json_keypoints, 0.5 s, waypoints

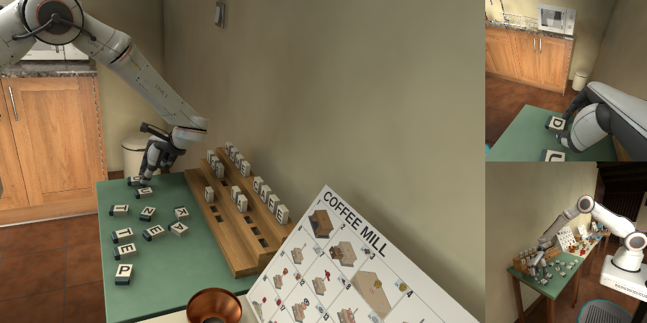R 538 287 29, -43 8 -90, 10 99 4, 12, tips 21 42 177, 22 89 178, 9 62 98, -14 57 88, -30 57 79. Base. Camera 424 -747 620, 36 81 -46, 93 -36 8
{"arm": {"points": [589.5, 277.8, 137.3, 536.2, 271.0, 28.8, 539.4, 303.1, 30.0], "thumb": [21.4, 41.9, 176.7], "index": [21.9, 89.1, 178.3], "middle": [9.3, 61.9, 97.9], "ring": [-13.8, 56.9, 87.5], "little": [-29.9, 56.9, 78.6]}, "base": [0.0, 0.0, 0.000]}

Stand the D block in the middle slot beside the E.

{"arm": {"points": [597.0, 226.7, 198.7, 598.6, 226.4, 78.3, 599.9, 246.3, 80.0], "thumb": [21.7, 50.5, 174.7], "index": [22.6, 81.6, 176.1], "middle": [9.4, 63.4, 91.8], "ring": [-14.7, 58.7, 83.2], "little": [-30.4, 58.8, 73.9]}}
